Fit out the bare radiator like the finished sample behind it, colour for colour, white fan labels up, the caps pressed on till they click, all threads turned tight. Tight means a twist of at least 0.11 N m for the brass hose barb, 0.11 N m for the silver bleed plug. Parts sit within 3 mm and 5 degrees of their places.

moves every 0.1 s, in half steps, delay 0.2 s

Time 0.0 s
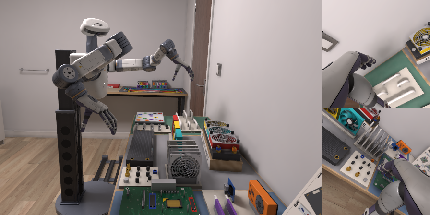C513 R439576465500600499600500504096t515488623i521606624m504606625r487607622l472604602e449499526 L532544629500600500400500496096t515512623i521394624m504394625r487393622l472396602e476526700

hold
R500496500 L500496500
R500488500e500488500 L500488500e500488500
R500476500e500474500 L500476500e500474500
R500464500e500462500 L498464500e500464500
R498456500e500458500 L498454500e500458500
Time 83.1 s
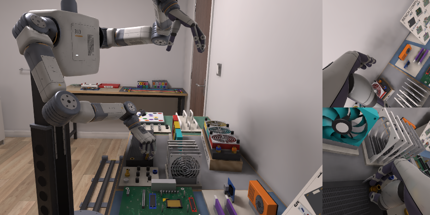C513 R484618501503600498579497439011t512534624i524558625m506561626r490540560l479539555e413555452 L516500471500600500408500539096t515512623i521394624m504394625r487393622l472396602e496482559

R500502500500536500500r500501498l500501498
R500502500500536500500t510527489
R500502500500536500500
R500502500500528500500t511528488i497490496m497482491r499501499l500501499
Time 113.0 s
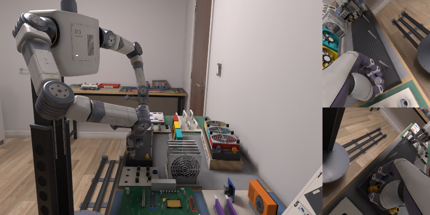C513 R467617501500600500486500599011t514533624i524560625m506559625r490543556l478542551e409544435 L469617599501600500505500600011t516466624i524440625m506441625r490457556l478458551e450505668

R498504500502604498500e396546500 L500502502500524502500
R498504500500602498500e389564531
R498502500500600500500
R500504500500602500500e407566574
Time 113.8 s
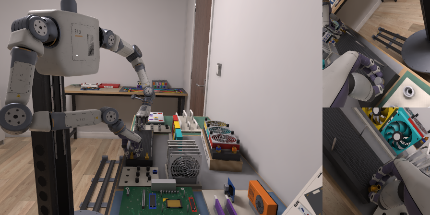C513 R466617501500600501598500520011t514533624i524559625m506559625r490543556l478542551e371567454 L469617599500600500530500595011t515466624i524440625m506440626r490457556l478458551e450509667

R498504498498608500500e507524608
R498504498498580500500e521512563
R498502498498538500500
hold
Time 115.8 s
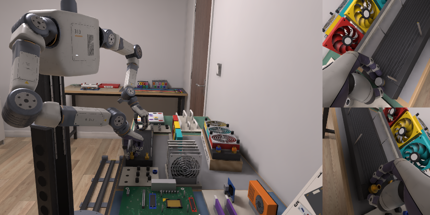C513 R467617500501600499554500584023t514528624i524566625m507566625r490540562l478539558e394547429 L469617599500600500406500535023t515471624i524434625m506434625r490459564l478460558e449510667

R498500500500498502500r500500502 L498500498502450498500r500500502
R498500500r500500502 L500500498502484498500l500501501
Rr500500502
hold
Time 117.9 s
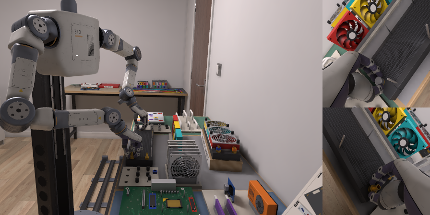C513 R466617501499600500594501535011t514534624i524560625m506560625r491540559l479539553e375563447 L469617599501600501415500553011t515466624i524439625m506441625r490460560l479461554e450506668

R500500500498596500500i498490497r499501499l500501499e479538629 L500500500500574500500
R500502500498586500500e500522606 L500498500500566500500
R500500500498560500500 L500500500500556502500r499499499l500499499e494504504
R500500498500526500500t503520493r500501499l500501499 L500500500500546502500
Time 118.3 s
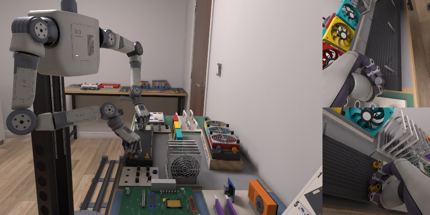C513 R466617501500600500593500462011t515534624i524560625m506560625r490541557l478541552e370572474 L469617599501600500461500592011t515466624i524439625m506440625r491459557l479460552e452501668

L498500500500542500500e490512502
L498500498500556500500i498512496m500510496r500499499l500499499
L498500498500576502500
L500500500500564502500
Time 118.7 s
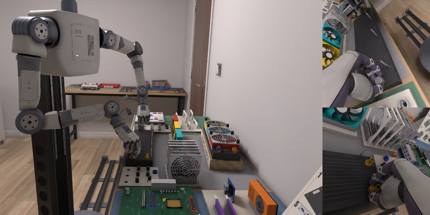C513 R466617501500600500584500445011t515533624i524560625m506559625r490542556l478542551e370573478 L469617599501600500496500600011t515465624i524438625m506440625r490458557l478459551e450504668

hold
L498500502500506500500
hold
hold
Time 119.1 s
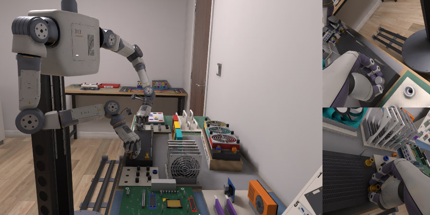C513 R466617501500600500584500445011t515533624i524560625m506559625r490542556l478542551e370573478 L469617599500600500531500595011t515466624i524439625m507440625r490458556l478458551e451508667

R500500500498496500500t502518493i498491497m499493497r500501500 L498500500500494502500t501483494i498511497m499509496r500499500
R500500500500486500500t501508498i499496499m500497499 L498500500500484502500t500492498i499505499m500504499
R500502500500448500500t500499500i500501500m500501500r500499500 L498500500500450500500t500501500i500499500m500499500r500501500
R500502498500416500500t500497500i500502500m500503500r500499500e503476384 L498500500502420500500t501502500i500497500m500497500r500501500
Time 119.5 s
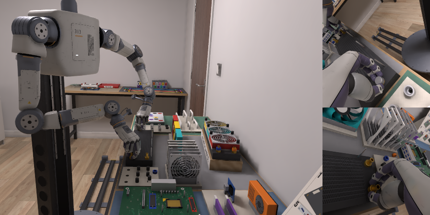C513 R466617501500600500585500447011t515533624i524560625m506560625r490542556l478542551e370573476 L469617599500600500529500596012t514466624i524439626m506440625r490457556l478458550e451508667

R500500498500422500500t500496500i500504500m500504500 L498500500502426500500t501504500i500495500m500496500
R500500500502446500500 L500500498500448500500
R500500502502458500500i500502500 L502500500498460500500i500499500
R500498502502460500500m500502500r500499502l500499501 L500500502498464500500m500498500r500501502l500500503
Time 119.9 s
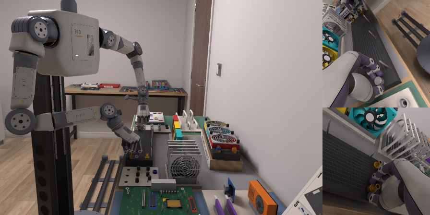C513 R466617500500600499600500493019t515530624i525564625m506563625r490542556l478542551e371568457 L469617599500600501483499599019t515469624i524435626m507436626r490458556l478458550e451502668

R500498500500460500500r500499506l501497503 L498500502500464500500t500501500r500501506l500501503
R500500500500446500500i499501500l500499504 L500500498502450500500m500499500r500500505l501502506
R502502502500420502500l500499503 L500500498502426500500t500501500r500501503l500501503
R502500500502406502500r500500502l501499505 L498500498500412500500r500500502l501502503
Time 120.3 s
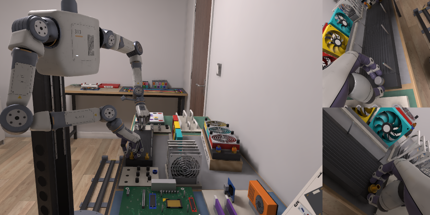C513 R466617501500600499597500524021t515529624i525565625m506565625r490540560l478540553e376562445 L469617599500600500456500590022t515471624i524434626m507434626r490459560l478459553e451502668

R502498496502406500500r500500502 L498500500500410498500r500500502l501501503e494538494
R502498496502414500500t500499500r500500502l501500504 L500502500500412498500r500500502
R502498498502448500500r500500502 L502500498500408500500r500500502
R502498500502480500500r500500502l500500501 L498500500502406500500r500500502l500500501
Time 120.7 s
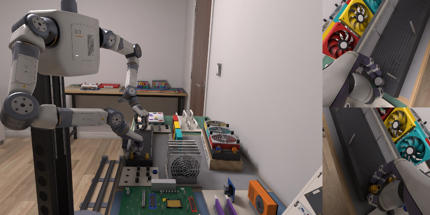C513 R466617500500600499562500578022t515528624i524566625m506565625r490541563l479539558e393548430 L469617599500600500411500546022t515471624i524434626m507434626r490459563l479461558e449509667

L498500500502440500500
L498500498500478500500r500501501
hold
R500502502
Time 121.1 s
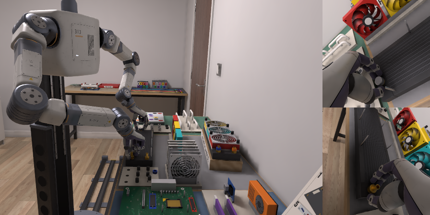C513 R467617500501600500549500587023t515528624i524566625m506565625r490541566l479539560e396546429 L468617599500600500400500495022t515471624i524434626m507434626r490459565l479461559e446519665

L502500500
hold
hold
R498502500 L502500500
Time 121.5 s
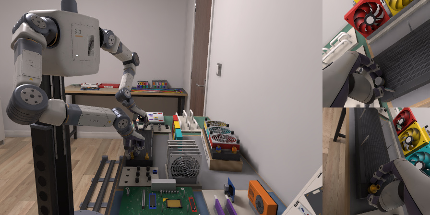C513 R467617501500600500549500587023t515528624i524566625m506565625r490541566l479539560e396546429 L469617599500600500400500495022t515471624i524434626m507434626r490460566l479461559e446519665

hold
L502500500
hold
hold
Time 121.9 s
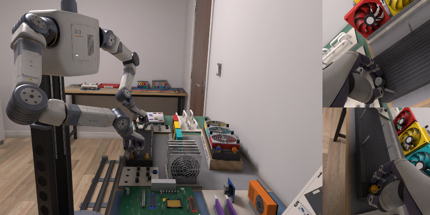C513 R466617501500600500549500587023t515528624i524566625m506565625r490541566l479539560e395546429 L469617599500600500400500495022t515471624i524434626m507434626r490460566l479461559e446519665

Rt500504500i500495500m500495500 Lt500496500i500506500m500506500
hold
Rt500504500i500495500m500495500 Lt500496500i500506499m500506499
Rt500504500i500494500m500499500 Lt500501500i500506500m500506500
Rt500501500i500496500 Lt500499500i499501500m500501500
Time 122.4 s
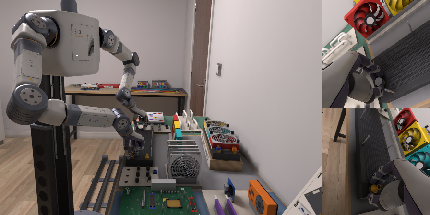C513 R466617501500600500549500587016t515531624i524562626m506562626r490541566l479539560e395546429 L469617599500600500400500495016t515470624i524439626m507439626r490460566l479461559e446519665

Rt500507498i499497498m500496498l500500499 Lt501491497i499504498m499503498r500500499
Rt501513496i498494497m500492497r500500497l500500497 Lt502482494i498507497m499506496r500500497l500500498
Rt501514495l501500497 Lt503477492i498510496m499510495l501500497
R500498500500520500500i499492498m499492497r500500497e476518511 L500500500500520500500t502479493i498511496r500500497
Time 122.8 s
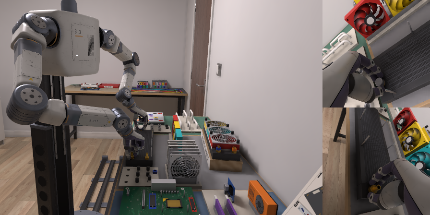C513 R466617501500600500549500587013t515532624i524560625m506561625r490541565l479539559e395546429 L469617599500600500400500495013t515469624i524440625m506441625r490460565l479461559e446519665

R500500502500558502500t501513496r500500497l501501497e437546531 L502500500500558500500t502480493m500509496r500500497l501499497
R498500502500588500500 L502498500500588498500r500500497
R498500502498600500500t501514496m500492497r500500497l500500498 L500498500500600498500r500500497l500500498
R500500500498606500500t502516495i498492497m500491496r500500497l500500498 L502500500500604500500r500500497l500500498
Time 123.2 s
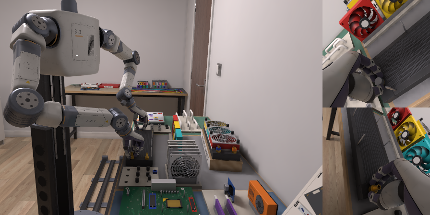C513 R466617501499600500570500571012t515533624i524559625m506560625r490540561l479540555e385554435 L469617599500600500403500522011t515468624i524441625m506442625r490460561l479461555e448511667

R500500500500608498500t503518493i498491496m500490495l500500498 L502500500500606500500
R500500498500610498500t503520493i498490496m500489495r500501498l500501498 L502498500498606500500
R498500498498612500500t502519493e472548649 L502500500500598502500r499499499l500499499
R498500500498602500500r499501499l500501499e500530630 L502500502502588502500
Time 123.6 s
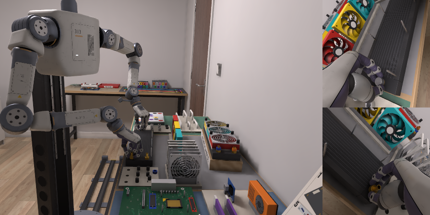C513 R466617501500600501600500502011t515534624i524559625m506560625r491540558l479540553e370569460 L469617599501600500446500584011t515468624i524441625m506442625r491460558l479460553e451502668

R498500500498564500500 L502498500500592500500e498524496
R498500498498524500500r499501499l500501499 L500498500500596500500r500499499l500499499
Rt501517494i498491497m499491496 L500500502500564500500
Rt501519493i498490496m499490495r500501499
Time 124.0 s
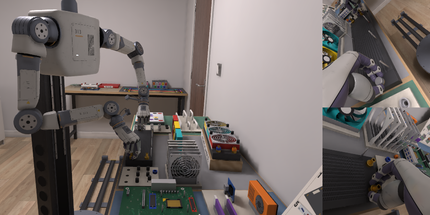C513 R466617501500600501584500446011t516534624i524559625m506560625r490541557l478541551e370573478 L469617599500600500512500599011t515467624i525440625m506441625r490459557l479459552e452506667

Rm499490496r500501499 L500498502500504500500t501482494i497512496r500498499
hold
hold
R498500498500496502500t500514495i498492497m500493497 L500500500500496500500t501487496i498510497m500508497
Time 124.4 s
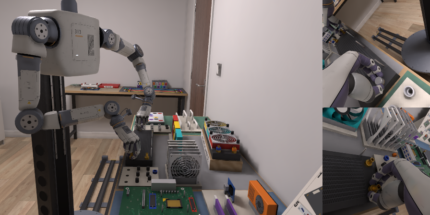C513 R466617501500600500584500445011t516534624i524560625m506560625r490543556l478542551e370573478 L469617599500600500531500595011t515466624i524440626m506440625r490458556l478459551e452508666

R500500498500484502500t500505499i499497499m500498499 L500500500500484500500t500495499i499503499m500503499
R500500498500448500500t500499500i500501500m500501500 L500500500500450500500t500501500i500499500m500499500r500501500
R500500500500412500500t500497500i500503500m500503500e503474378 L500500500502416500500t500503500i500497500m500497500
R500500500500392500500t499497500i500504500m500504500 L500500498500398498500t501504500i500495500m500496500
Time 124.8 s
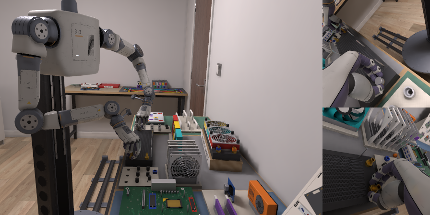C513 R466617501500600500588500453012t517532624i524560625m505560625r490543556l478542551e369572472 L469617599500600500523500597013t514467624i524439626m506440626r490457556l478459551e451506667

R500500500500388500500 L502498498500394498500
R500498502502390500500m500503500r500499502l500499501 L500500500500394500500i500498500
R500498502502392502500 L500502504500396500500i500499500m500498500
R500498500502398502500t499499500r500499504l500499503 L498502502500402500500r500500501l500501501
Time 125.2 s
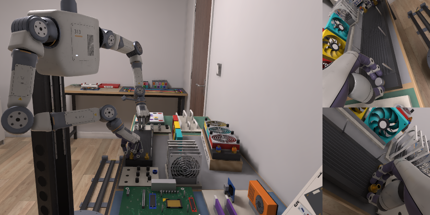C513 R466618501500600499597500526019t516530624i524564625m505564625r490543556l478542551e377561444 L469617599500600500453500588022t515471624i524434626m506435626r490458556l478459551e450503668

R502498496502404500500i500501500r500499504l501499503 L498500500502408500500r500501504l501502503e486548495
R502498496504428500500t499499500m501500500r500499504 L500500498502408500500l501502505
R502498498504464500500r500499505l500500502 L500500498500402498500t500501500r500501506l500500504
R500498500502490500500l500500502 L498500500500420500500l500500502
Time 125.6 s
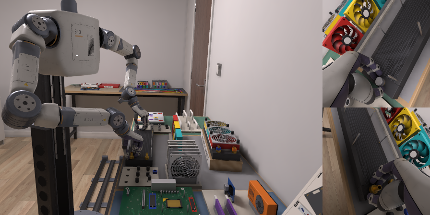C513 R466618501500600499556501583021t516529624i524565625m505565625r490541560l478540554e395547430 L469617599500600500407499536023t515471624i524434626m506434626r490459559l479460553e447512667

L496500500500460500500r500500504l500500502
Rr500500502l500500502
L502500498i499501499r500500502l500500502
Rl500500502 L502500498502500500500
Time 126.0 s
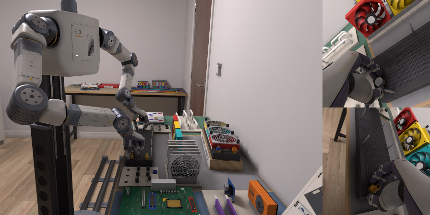C513 R466617501500600500549500587022t515528624i524566625m506565625r490540565l478540556e396546429 L469617599500600500400500492024t515472624i524434626m506434626r490460564l478461557e443521666

hold
Rl501500501 Ll501500501
Rt500504500i500495500m500495500l501499501 Lt500496500i500503500m500506499
hold
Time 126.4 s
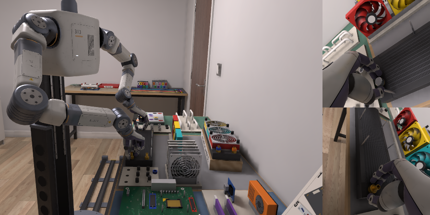C513 R466617501500600500549500587022t515528624i524566625m506565625r490540566l478540558e396546429 L469617599500600501400500492023t515472624i523435625m506434626r490460566l478461559e443521665

Rt500504500i499495500m500495500 Lt500496501i500503501m500506500
Rt500504500i499495500m499500500 Lt500499500i500504500m500504500
Rt500506498i499497499m500497498r500500499 Lt500501500i500505500m500499500
Rt501514495i499494497m500493497r500500497l500500498 Lt500498500i500502500m500501500
